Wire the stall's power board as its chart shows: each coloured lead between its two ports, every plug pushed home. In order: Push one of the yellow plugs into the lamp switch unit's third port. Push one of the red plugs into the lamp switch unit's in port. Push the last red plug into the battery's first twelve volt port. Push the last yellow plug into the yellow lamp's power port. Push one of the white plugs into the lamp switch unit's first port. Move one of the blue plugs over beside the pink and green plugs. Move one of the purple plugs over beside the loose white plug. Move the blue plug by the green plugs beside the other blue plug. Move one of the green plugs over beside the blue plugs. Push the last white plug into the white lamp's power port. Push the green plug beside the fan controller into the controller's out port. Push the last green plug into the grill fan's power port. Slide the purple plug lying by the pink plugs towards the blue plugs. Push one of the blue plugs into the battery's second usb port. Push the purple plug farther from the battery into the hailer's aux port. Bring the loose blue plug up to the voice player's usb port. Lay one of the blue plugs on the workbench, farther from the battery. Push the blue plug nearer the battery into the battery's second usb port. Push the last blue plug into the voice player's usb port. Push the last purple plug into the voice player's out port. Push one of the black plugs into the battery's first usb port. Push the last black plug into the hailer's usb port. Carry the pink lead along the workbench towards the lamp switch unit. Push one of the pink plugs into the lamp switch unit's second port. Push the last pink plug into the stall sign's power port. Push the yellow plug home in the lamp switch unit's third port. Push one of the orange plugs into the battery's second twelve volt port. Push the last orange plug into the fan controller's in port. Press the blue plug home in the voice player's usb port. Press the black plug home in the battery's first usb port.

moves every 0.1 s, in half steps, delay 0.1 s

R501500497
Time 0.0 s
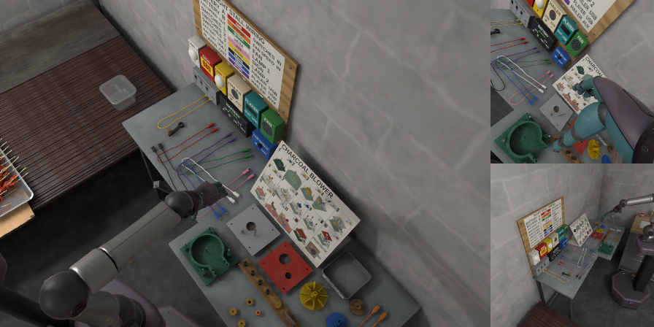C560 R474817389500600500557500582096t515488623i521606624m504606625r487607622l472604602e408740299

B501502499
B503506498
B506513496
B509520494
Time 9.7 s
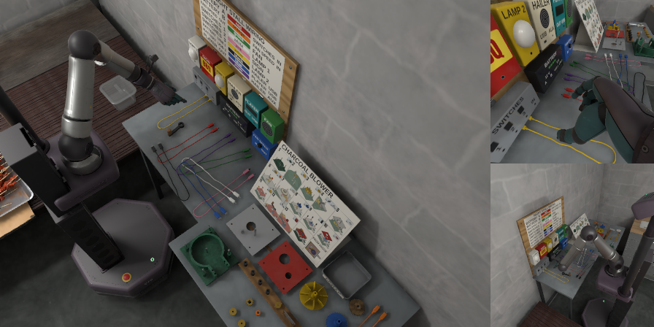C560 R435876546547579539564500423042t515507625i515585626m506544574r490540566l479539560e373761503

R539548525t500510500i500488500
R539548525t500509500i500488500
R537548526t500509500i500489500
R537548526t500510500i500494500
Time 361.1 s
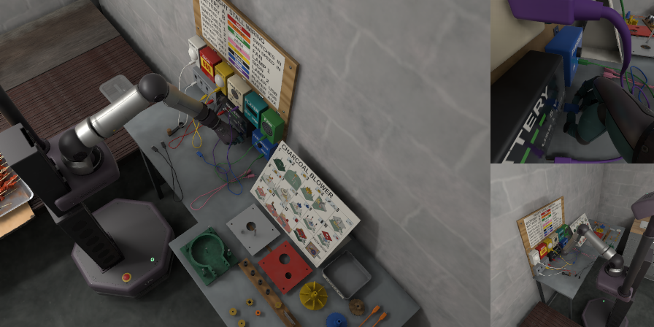C560 R502906513546582533558500419004t517534607i518563607m507543574r490541566l478539560e427790484

R497494499500496500500t503520487i504481488m500500497r500500497l501500497
R500494500m500500497r500500497
R503494501t502520487i504481488m500500497r500500497l501500497
R506494504500502500500m500500497r500500497
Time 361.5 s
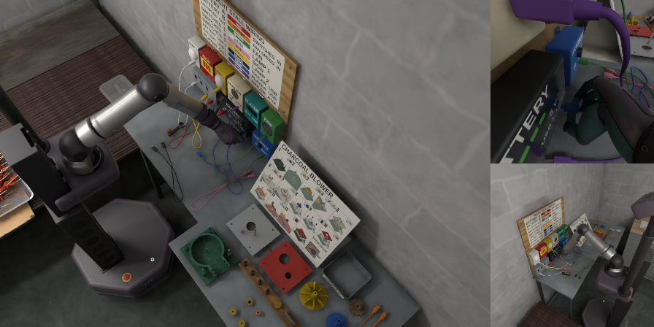C560 R501906513545582534560500420002t518535606i518562607m507543570r490540563l479539557e427790484

R507494506t502520487i504480488m500500497r500500497l500500498
R508494508m500500497l500500498
R510496509502502499500m500500497r500501497l500500498
R511496511502504499500
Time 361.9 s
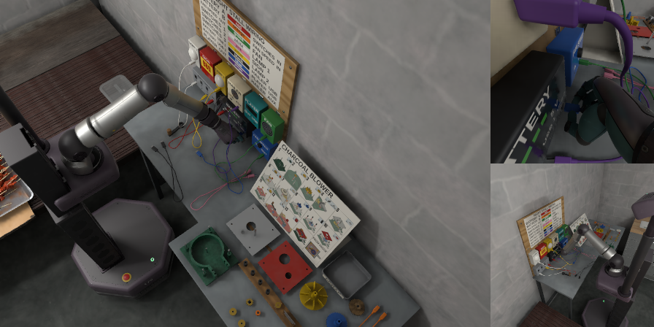C560 R502906513545583533559500419002t516536606i518562608m507543566r490540559l479539554e427790484

R511496511m500501498l500501498
R514496512i505479487r499501498
R514496512
R513496510499500498500
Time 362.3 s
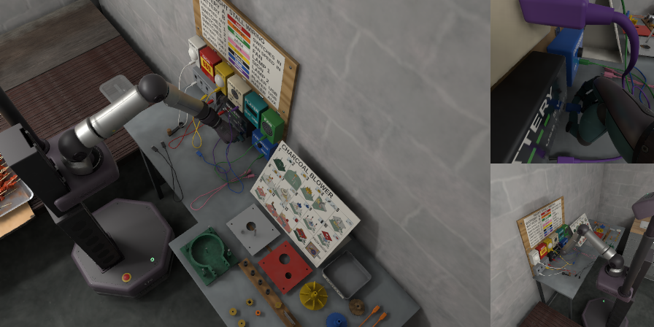C560 R502906514546583533557501418001t514537605i518562608m507544563r490542557l479540552e427791485

Rt506519489m500501499r500501499l500501500
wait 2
R505496507
R500496506
R501496508
